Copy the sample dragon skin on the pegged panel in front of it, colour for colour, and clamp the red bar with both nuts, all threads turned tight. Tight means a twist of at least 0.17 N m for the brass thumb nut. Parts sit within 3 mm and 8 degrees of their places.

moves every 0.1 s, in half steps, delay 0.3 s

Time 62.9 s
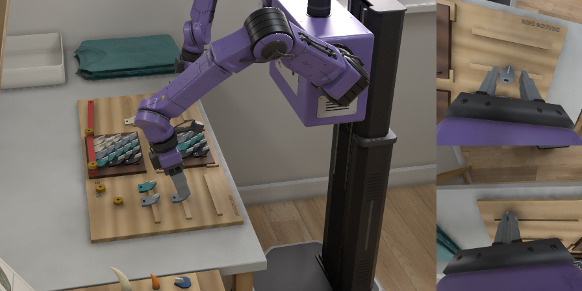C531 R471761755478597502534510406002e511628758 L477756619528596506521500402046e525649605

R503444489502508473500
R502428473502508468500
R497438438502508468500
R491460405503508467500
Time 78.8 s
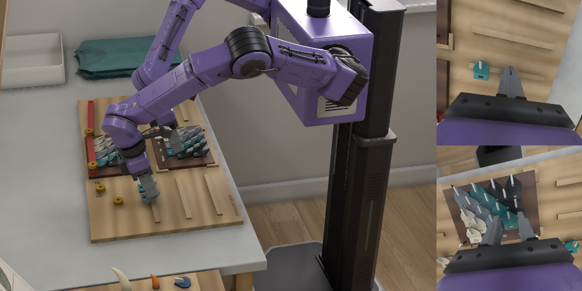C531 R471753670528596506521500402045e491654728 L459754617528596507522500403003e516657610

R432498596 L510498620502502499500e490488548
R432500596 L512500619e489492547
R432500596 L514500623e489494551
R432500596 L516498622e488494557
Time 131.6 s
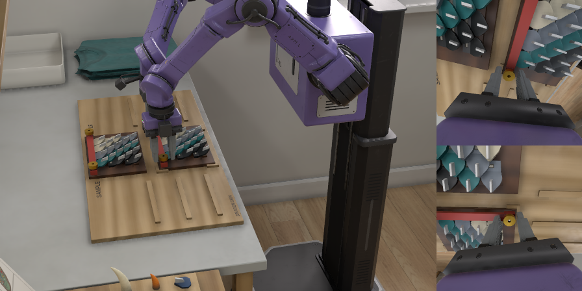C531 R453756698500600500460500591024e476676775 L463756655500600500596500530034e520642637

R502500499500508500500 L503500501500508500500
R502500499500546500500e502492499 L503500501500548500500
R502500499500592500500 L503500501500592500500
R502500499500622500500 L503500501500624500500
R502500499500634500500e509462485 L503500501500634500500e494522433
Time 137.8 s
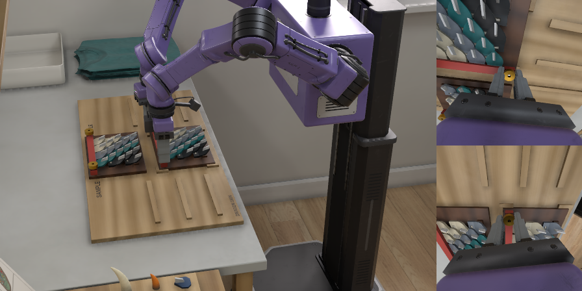C531 R453755698500600499598500522023e480661767 L463756655500600500500500400024e518653613

R501498502500620500500e519462462 L501500502502616499500e498544459
R501498502502620499500 L501500502500616500500
R501498502502620499500e522466459 L501500502500616500500e499542468
R501498502500618500500 L501500502500616500500
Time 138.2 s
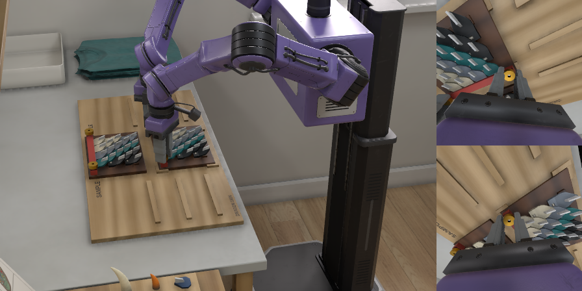C531 R453755698500600499588500452023e483654762 L463756655500600500436500423024e517659606

R500498500501618502500 L501500502500616500500
R500498500501618502500e529470452 L501500502502614499500e500540477
R500498500501620502500 L501500502502614499500
R500498500500620500500 L501500502500616500500e499542479
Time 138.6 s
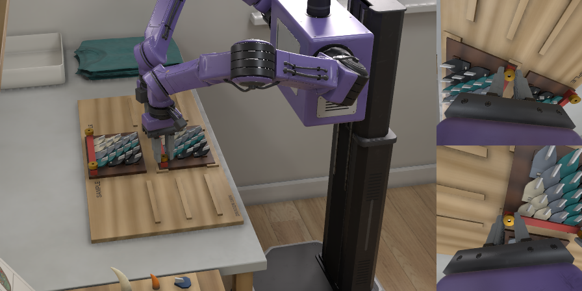C531 R453756698500600500542499409023e488648754 L463756655500600500403500474024e517666601

R500498500500620500500 L501500502500616500500
R500498500500620500500 L503500501500616500500
R500498500501614502500e530484453 L502500499500608500500e501534486
R500498500501580502500 L502500499500578500500
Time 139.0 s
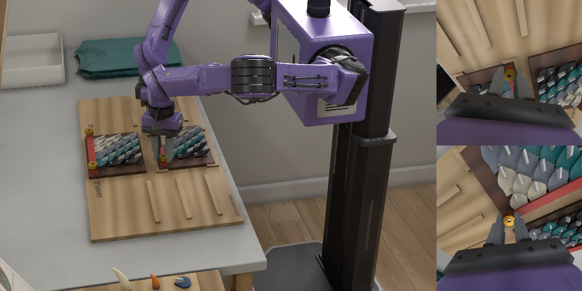C531 R453756698500600500470500404023e493643746 L463756655500600500409500542024e517672597

hold
R502498499500512500500
R500498500
hold
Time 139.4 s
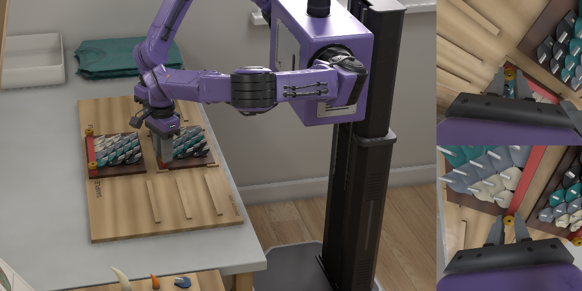C531 R453756698500600500422500438023e497641739 L463756655500600500447500585024e517677595

R500498500500504500500
R500498500500528500500
R500498500500548500500
R500498500500546500500
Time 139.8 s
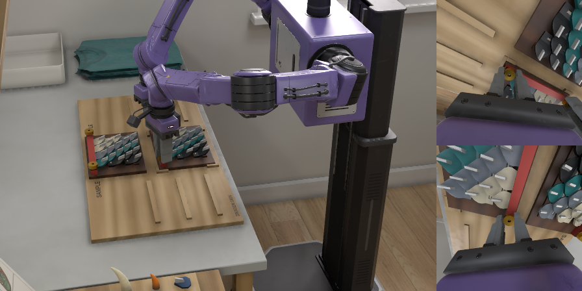C531 R453756698500600500420500440023e497641739 L463756655500600500449500586024e517677595

hold
hold
hold
R500498500500502500516 L502500499500502500516
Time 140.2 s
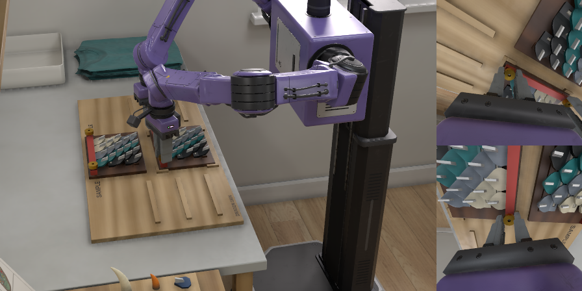C531 R453756698500600500409500459024e499641737 L463756655500600500449500586024e517677595

hold
hold
hold
R502498499500500500510 L499498503500500500510
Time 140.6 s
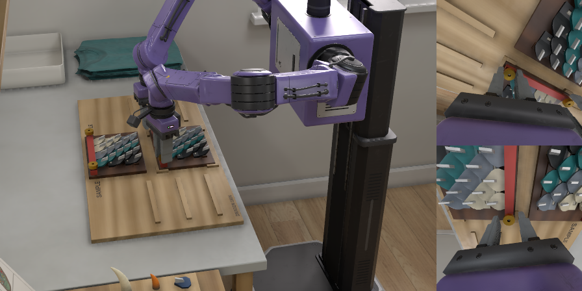C531 R453755698500600500408500461040e499641736 L463756655500600500449500586040e517677595

R502488499 L499486503
R501472502500500500520 L500470500500500500520
R502448503 L503448498
R504430510 L509430492
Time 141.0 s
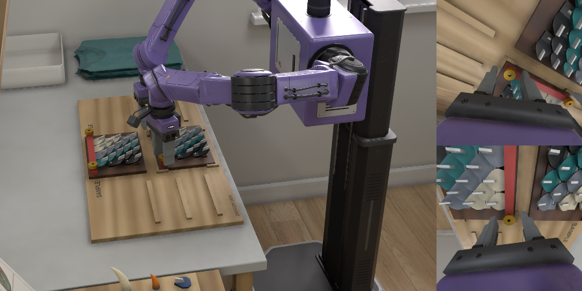C531 R453755698500600500408500461050e499640737 L463755655500600500449500586050e517677595

R508424521 L524414474e539464471
R510428536 L542408451
R517440551 L557418432
R519448561 L563434424
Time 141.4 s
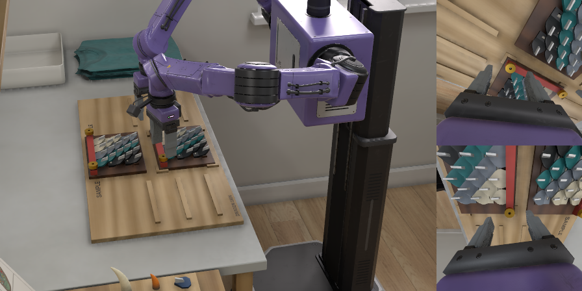C531 R454743701500600500408500461070e504635740 L465742652499600500450499586070e521671593

R521458569e537468560 L556454435
R521462572e535472561 L542468451
R517468567 L524482471
R515474554
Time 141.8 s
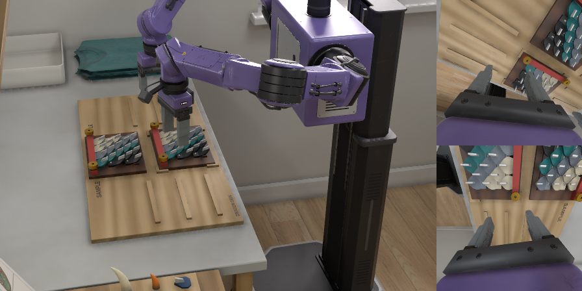C531 R457733711500600500408500461070e511628750 L475731640499600501450499586070e535667583

R509484534
R505492516
hold
hold
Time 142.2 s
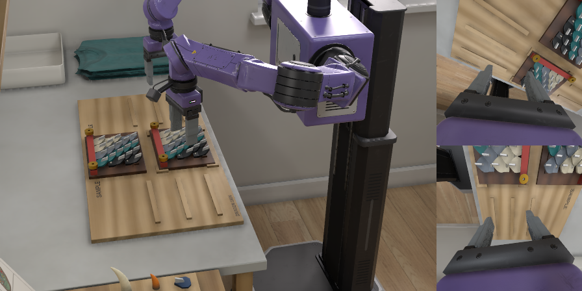C531 R460729720500600500408500461070e516625758 L477729637500600500450500586070e539666580

hold
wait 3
R498502501
hold
hold
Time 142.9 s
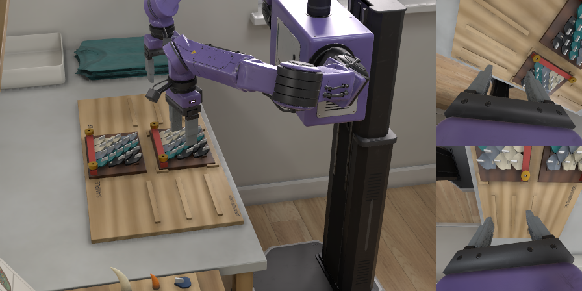C531 R460729720500600500408500461070e517625758 L477729637500600500449500586070e539666580

hold
hold
hold
hold
hold
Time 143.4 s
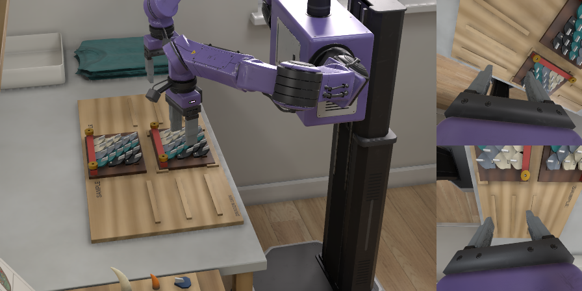C531 R460729721500600500408500461070e516625758 L477729637500600500449500586070e539666580

hold
hold
hold
hold
